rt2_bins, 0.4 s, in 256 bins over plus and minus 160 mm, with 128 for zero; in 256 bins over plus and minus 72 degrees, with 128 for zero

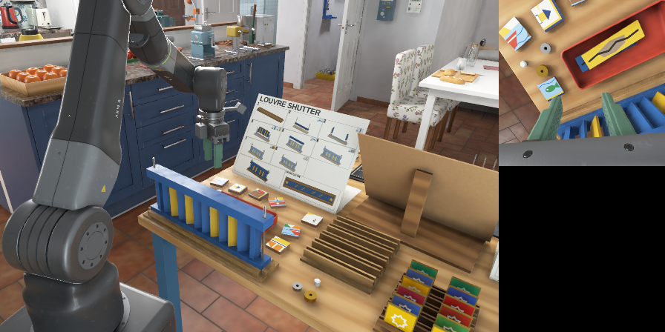R 583 22 968, -1 0 -100, -55 -84 0, 48. Base. Camera -245 -451 1429, 82 35 -45, 41 -91 3

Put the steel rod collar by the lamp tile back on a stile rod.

0 177 145 77 128 128 157 145 128 128 128
